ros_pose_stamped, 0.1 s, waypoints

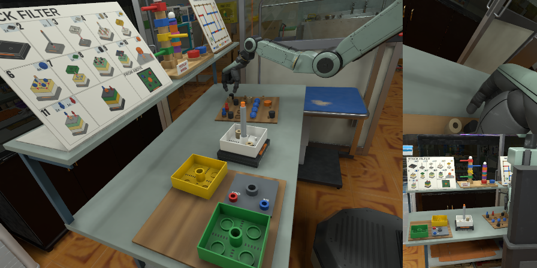R 824 -130 81, 1 8 -100, 97 -26 -1, 20, tips 19 29 148, 20 84 150, 8 52 89, -14 49 80. Base. Camera 316 914 494, 50 -70 -50, -85 -52 -12
pose: {position: {x: 0.8236, y: -0.1296, z: 0.0812}, orientation: {x: -0.792, y: -0.609, z: -0.030, w: 0.029}}
gripper: {position: 0.0199}
thumb: {thumb_x: 0.0194, thumb_y: 0.0289, thumb_z: 0.1483}
index: {index_x: 0.0200, index_y: 0.0837, index_z: 0.1501}
middle: {middle_x: 0.0079, middle_y: 0.0522, middle_z: 0.0893}
ring: {ring_x: -0.0136, ring_y: 0.0486, ring_z: 0.0800}
base: {forward: 0.0000, left: 0.0000, turn_left: 0.000}

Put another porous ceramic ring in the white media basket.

pose: {position: {x: 0.8279, y: -0.1373, z: 0.0799}, orientation: {x: -0.801, y: -0.597, z: -0.033, w: 0.022}}
gripper: {position: 0.0193}
thumb: {thumb_x: 0.0195, thumb_y: 0.0287, thumb_z: 0.1483}
index: {index_x: 0.0199, index_y: 0.0831, index_z: 0.1500}
middle: {middle_x: 0.0079, middle_y: 0.0516, middle_z: 0.0885}
ring: {ring_x: -0.0136, ring_y: 0.0489, ring_z: 0.0787}
